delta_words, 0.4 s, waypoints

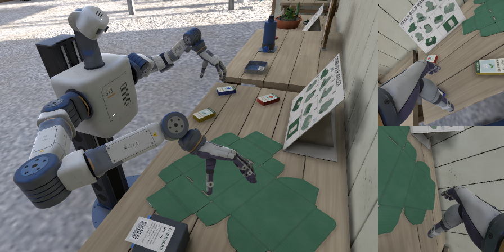R 73 530 464, 21 84 -49, 96 -10 24, 96, tips 15 -12 123, 21 106 124, 4 106 125, -13 107 122, -28 104 102. L 79 547 1192, 0 100 0, -91 0 42, 96, tips 15 12 123, 21 -106 124, 4 -106 125, -13 -107 122, -28 -104 102. Base. Camera 688, -4 58 82, 100 7 0

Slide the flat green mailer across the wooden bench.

R left 68 down 23 near 19 tipaway 12 cw 17 tipleft 13t500500500r500500500 L right 0 B500500500
